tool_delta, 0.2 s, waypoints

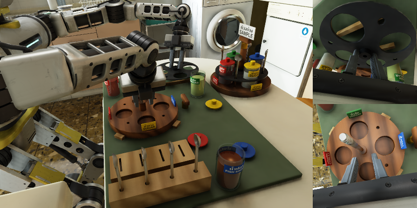R -63 316 519, -9 89 45, 98 0 21, 32. L 53 327 802, -21 88 -42, 89 0 -46, 27. Base. Camera 400, -4 53 84, 100 8 0

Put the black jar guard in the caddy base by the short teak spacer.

R466519462494492512540 L472501460500500500490 B500500500
